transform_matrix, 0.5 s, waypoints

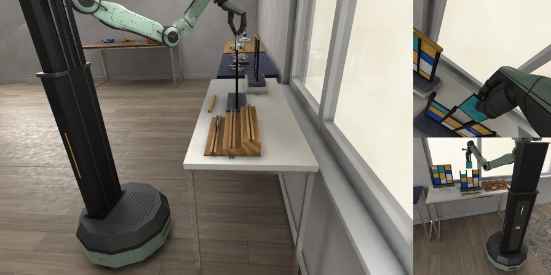R 673 465 1231, 4 0 -100, 99 13 4, 0, tips 20 44 148, 27 65 149, 6 63 150, -16 64 145. Base. Camera 876 -1089 1381, -23 86 -46, 97 23 -5
matrix: -0.133 0.990 0.042 0.673 0.991 0.133 0.005 0.465 -0.001 0.042 -0.999 1.231; gripper: 0.000; thumb: 0.020 0.044 0.148; index: 0.027 0.065 0.149; middle: 0.006 0.063 0.150; ring: -0.016 0.064 0.145
base: 0.000 0.000 0.000

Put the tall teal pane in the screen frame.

matrix: -0.133 0.990 0.045 0.673 0.991 0.133 0.010 0.466 0.003 0.045 -0.999 1.224; thumb: 0.020 0.060 0.143; index: 0.026 0.055 0.146; middle: 0.006 0.056 0.147
